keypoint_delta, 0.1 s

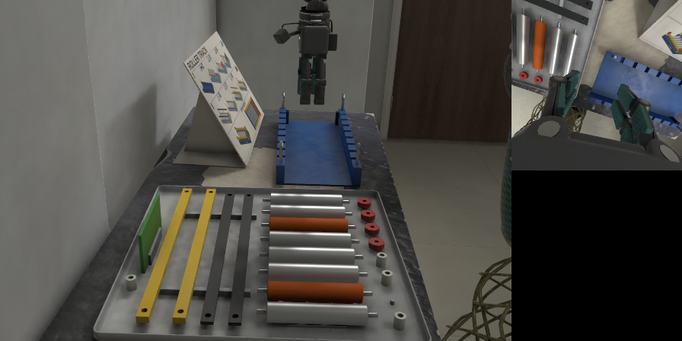R 123 342 1177, 0 100 0, 0 0 100, 65. Base. Camera 1335, 0 41 91, 100 -1 0

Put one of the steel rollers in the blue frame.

R496528464499500523501500479 B500500500
